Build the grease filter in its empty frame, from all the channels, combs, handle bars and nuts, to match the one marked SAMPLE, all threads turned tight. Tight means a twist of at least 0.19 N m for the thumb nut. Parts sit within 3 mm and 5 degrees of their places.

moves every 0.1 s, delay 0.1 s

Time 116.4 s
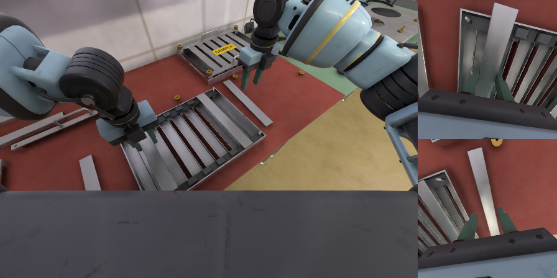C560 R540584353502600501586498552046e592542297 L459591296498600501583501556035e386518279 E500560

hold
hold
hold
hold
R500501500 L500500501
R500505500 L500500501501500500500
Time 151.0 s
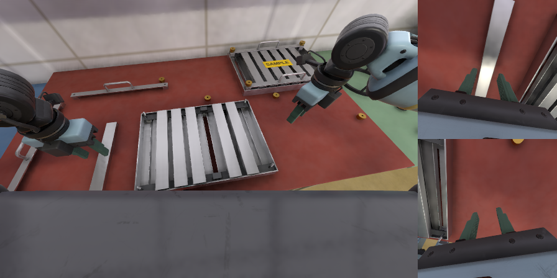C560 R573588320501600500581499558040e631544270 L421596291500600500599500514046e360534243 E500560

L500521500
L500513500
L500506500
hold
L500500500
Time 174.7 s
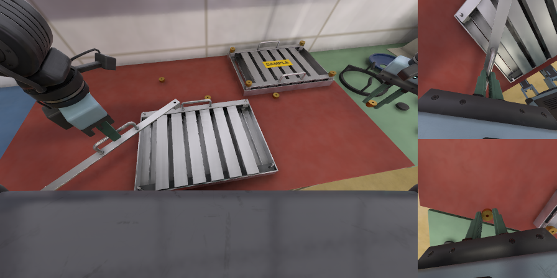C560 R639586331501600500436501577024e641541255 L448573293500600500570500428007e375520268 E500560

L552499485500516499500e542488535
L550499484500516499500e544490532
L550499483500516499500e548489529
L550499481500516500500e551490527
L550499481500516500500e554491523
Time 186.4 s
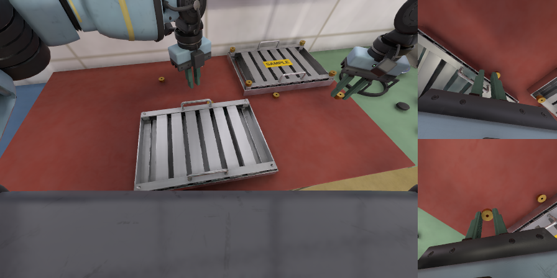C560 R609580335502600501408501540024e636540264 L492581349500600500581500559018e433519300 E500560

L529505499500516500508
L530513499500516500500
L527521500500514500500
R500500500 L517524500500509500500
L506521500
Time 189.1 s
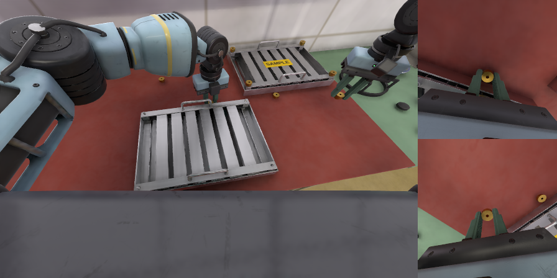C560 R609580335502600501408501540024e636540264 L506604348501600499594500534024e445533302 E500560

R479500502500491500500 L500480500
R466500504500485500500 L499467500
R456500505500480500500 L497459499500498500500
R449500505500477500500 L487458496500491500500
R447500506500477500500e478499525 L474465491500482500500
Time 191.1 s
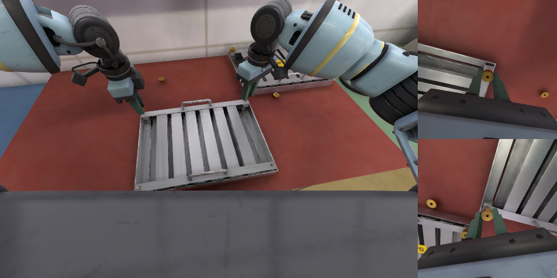C560 R538588343501600501423501436024e597544295 L448588328499600500480500598024e390515281 E500560

hold
hold
hold
R500503500 L500503500500500499500
R500505500 L500506500501500499500
R500506500 L499507500
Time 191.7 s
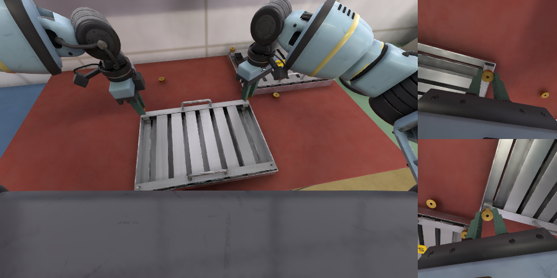C560 R538589343501600501423501436024e597544295 L448589329500600500480500598024e390515281 E500560

R500506500 L499507500
R500506500 L500506500
R501506500500500499500 L500505501
L500505499
R501503499 L500502499
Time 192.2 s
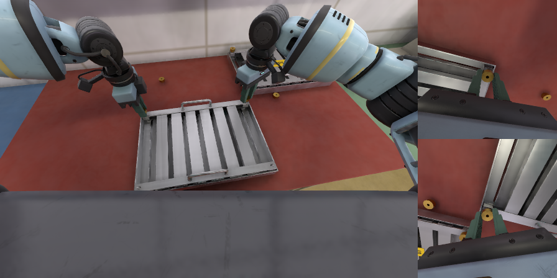C560 R538591344501600501423502436023e597545295 L448592329500600501480499598024e389516281 E500560

hold
hold
R501503499499522500500 L500501499499522500500e500500500
R501503499499545499500 L500501499499545500500
R501503499499554499500e498502501 L500501499500554500500
R501503499498555499500 L500501499500555500500
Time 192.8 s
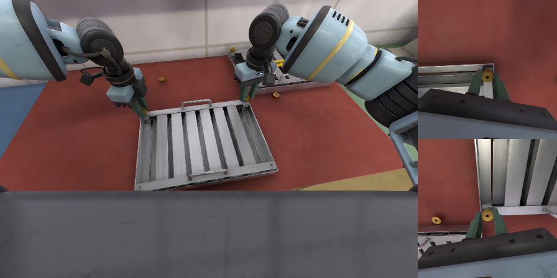C560 R538591344502600501404502473023e597546295 L448592329501600501521499598023e389517282 E500560

R501503499498556499500 L500501499500555500500e499503500
R501503499499556499500 L500501500500554500500
R501503499499556500500e502502499 L500501500500554500500
R501503499498556500500 L500501500500555500500
R501503498498555499500 L501501500501555500500
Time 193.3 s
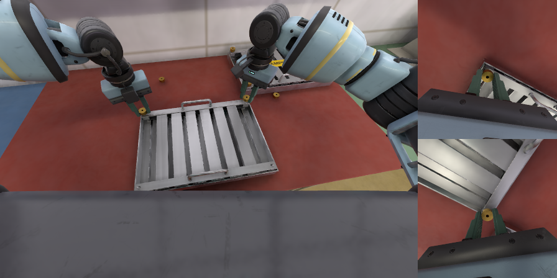C560 R538591344500600499427501569023e597546295 L448592329501600500594500534023e388520282 E500560

R500503498498555499500 L501501500500554499500e499503500
R500503498498556499500 L501501500500554499500
R500503498498556500500e500502500 L501501500500555500500
R500503498497555500500 L501501500500555499500
R500503498497555500500 L502501500500555499500
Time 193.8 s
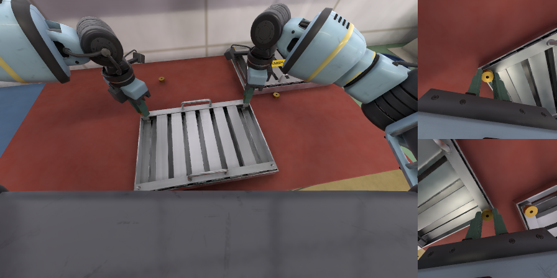C560 R538591344499600500531500595023e597548295 L447592329500600499572500430023e388523282 E500560

R500503498497555500500 L502501500500554499500
R500503499498555500500e499505500 L502501500500554499500e500502501
R500503499498556500500 L502501499500555499500
R500503499498556501500 L502501499500555499500
R500503499498555501500e501504499 L502501499500555500500
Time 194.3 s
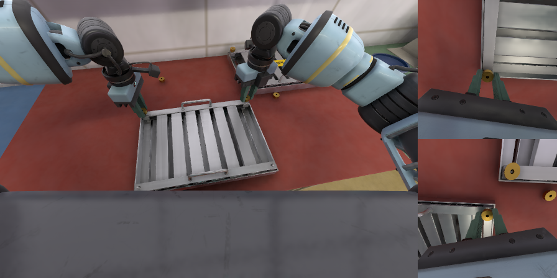C560 R538591344499600501594501533023e597550295 L447592329500600500489500401023e387524282 E500560

R500503499498555501500 L502501499500555500500
R500502499498556501500e500505499 L502500499499554499500e500502500
R500502499498556500500 L502500498499554499500
R500502499499555500500 L502500498499555500500
R500501499499555500500 L502500498500555500500e500502501
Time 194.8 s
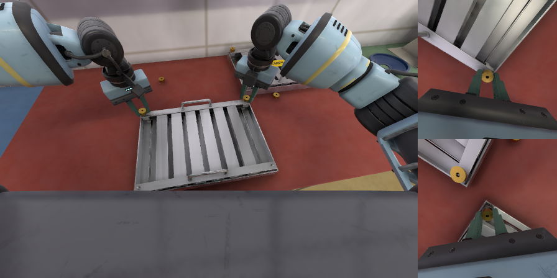C560 R538591344499600502577502436023e597552294 L447592329500600500410500457023e387526282 E500560

R501501499499556500500 L501500498500554500500
R501501499499556500500e498504500 L501500498499555500500
R501501499499555500500 L501500498499555500500
R501501499499551500510 L501500498500551500510e499500500
R501500499499532500508 L501500498500532500508
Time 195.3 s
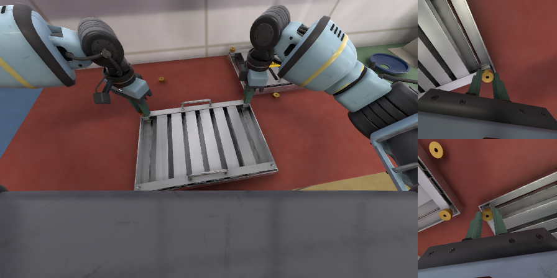C560 R538591344500600502486502401023e596555294 L448593329500600501415500553023e387528282 E500560

R501500499499512500500 L500500499
R500499501
R499500501500496500500 L500500501500496500500
R499500500501477500500 L500500500500477500500
R500500500501456500500e503493500 L500500500500457500500
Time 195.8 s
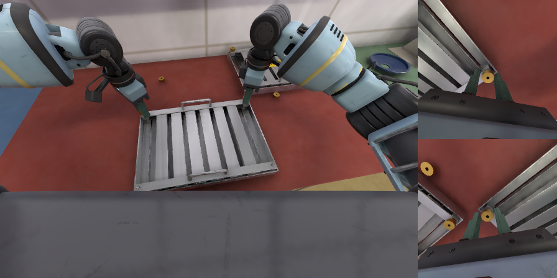C560 R538591344501600502473502404031e595556294 L448592329500600501423499563031e386527282 E500560

R500500500501447500500 L500500500500447500500
R500500500501445500500 L500500500499445500500
R500501500500444500500e503494500 L500501500499444500500e502496501
R500500500500445500500 L500500500500444500500
R500499500501445501500 L500499500500445500500
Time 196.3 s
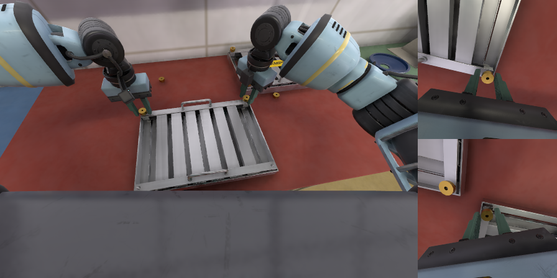C560 R538591344500600502566502425031e596553294 L448592329499600500405499470031e387526282 E500560

R500500499501445501500 L500500500500445500500
R500500500501445500500e502493500 L500500500500444500500e501495500
R500500500501444500500 L500500500500444500500
R500500500501444500500 L500500500500445500500
R499501499500445500500 L500501500500445500500e501497500
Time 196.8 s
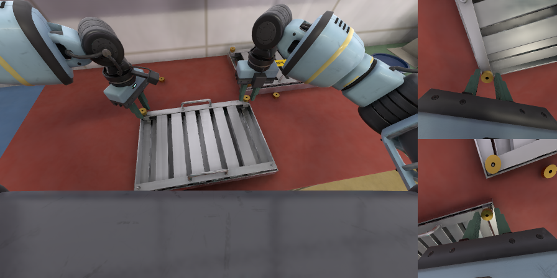C560 R538591344498600501598502519031e597551294 L448592329500600500477500403031e387525282 E500560

R499500500500445500500 L500500500500445500500
R500500500501444501500e500494501 L500499500500445500500
R501499500501444501500 L500500500500444500500
R501500500501445500500 L500500500500444500500e501496500
R500501499501445500500 L500500500499445500500
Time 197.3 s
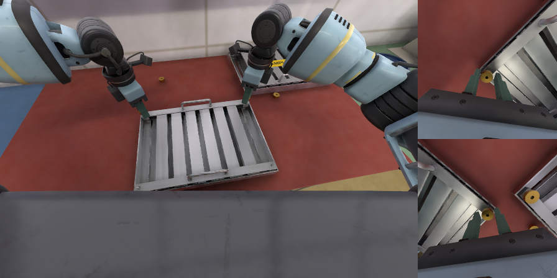C560 R538591343499600498534502594031e597548295 L448592329500600500572500431031e387523282 E500560

R500500500501445501500 L500500500500445500500e502494500
R500501500501445500500 L500501499500445500500
R500500500501445500500 L500499500500445500500
R500499500501444500500e500494501 L500500500500444500500e502493501
R501500500501444501500 L500501500500444500500
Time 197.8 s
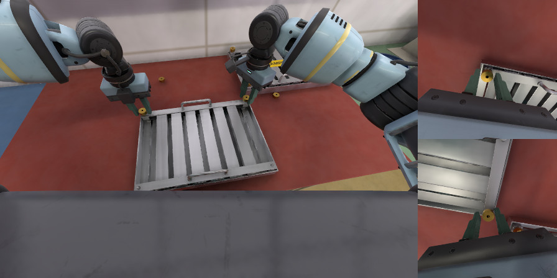C560 R538591343501600498437502578031e596548295 L448592329501600500596499526031e388521281 E500560

R501500500501445501500 L501500500500445500500
R500500500501445500500 L500500500499445500500
R499500501501445500500e501495500 L500500500499445500500e503493501
R500500501501445500500 L499500500500445500500
R501500500501445501500 L500499500500445500500
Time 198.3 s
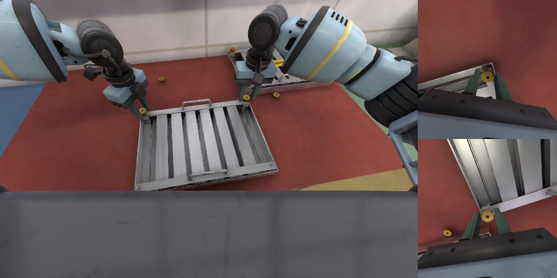C560 R538591344502600500401502485031e597546295 L448593329501600501527499596031e389518281 E500560

R500500500501448501500 L500500500499448500500
R500500500500467500500 L500500500499467500500
R500500500500488500500 L500500500500488500500
L500500500
R500500500500500500484 L500500500500501500484
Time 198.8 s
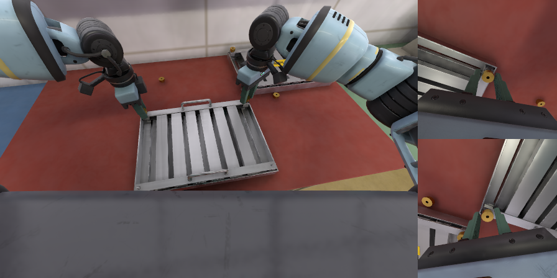C560 R538591344502600501427502432031e598545295 L448592329500600501467499594031e389516281 E500560

hold
L500500500500500500500
hold
hold
hold
